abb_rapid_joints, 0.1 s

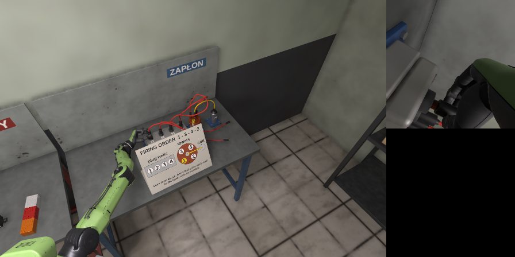R joints -30 80 47 -63 37, 112 -910 131, -82 -57 -6, 56 -82 7, 15, tips 11 30 124, 21 59 125, 4 61 125, -10 43 56. Torso joints 640. Base. Camera -439 25 1348, 17 -64 -75, -97 -25 -1
MoveAbsJ [-30.0,80.0,47.4,-62.9,36.7], vmax, fine, tool0;
g_MoveTo 14.8;
Set_thumb [11.0,29.9,123.7];
Set_index [21.2,58.9,124.9];
Set_middle [3.8,60.5,124.6];
Set_ring [-10.0,43.1,55.7];
Set_torso [639.8];
Set_base [0.0,0.0,0.0];

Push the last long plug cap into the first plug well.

MoveAbsJ [-30.9,79.8,47.3,-61.6,37.7], vmax, fine, tool0;
g_MoveTo 0.2;
Set_thumb [16.3,66.5,107.0];
Set_index [20.5,41.1,117.0];
Set_middle [5.0,43.0,114.8];
Set_ring [-10.0,42.9,55.8];
